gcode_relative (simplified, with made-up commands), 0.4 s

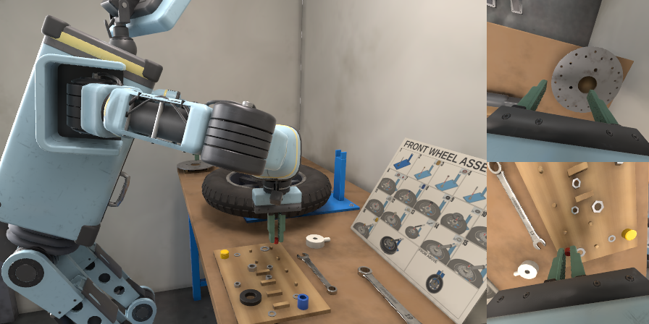R 437 -246 57, 0 0 -100, -99 14 0, 11. L 354 594 86, -1 6 -100, 1 100 6, 78. Base. Camera 158 -994 449, 25 94 -25, 97 -26 -2

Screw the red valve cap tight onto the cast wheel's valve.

T1 G91 G1 X23.3 Y60.8 Z56.1 A0.0 B-0.1 C-5.0 S0.0
